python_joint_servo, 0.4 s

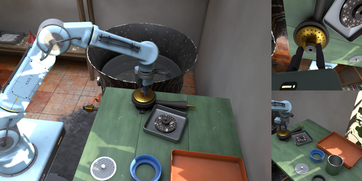R joints -42 37 -21 81 -8 77 149, 560 278 97, 0 -1 -100, 48 -88 1, 38. Torso joints 477. Camera 613 -446 759, -10 74 -67, 99 13 0
arm.servo_j([-0.731, 0.639, -0.367, 1.415, -0.146, 1.339, 2.594])
arm.gripper.move(0.038)
torso.move(0.477)

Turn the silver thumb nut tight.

arm.servo_j([-0.597, 0.653, -0.134, 1.350, -0.301, 1.357, 1.791])
